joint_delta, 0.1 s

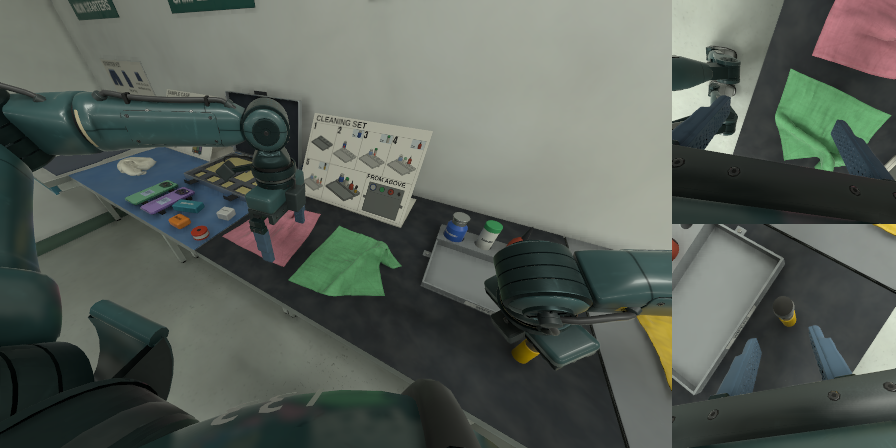R joints 107 35 -111 132 -104 101 150, 369 -199 121, 31 -45 -84, -82 -57 0, 53. L joints 120 58 -113 119 106 -87 -33, 385 242 173, -1 1 -100, 100 0 -1, 110. Torso joints 338. Base. Camera 109 30 476, 72 27 -64, 35 -94 0

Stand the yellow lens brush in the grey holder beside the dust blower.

R476526469498446480485500 B500500500
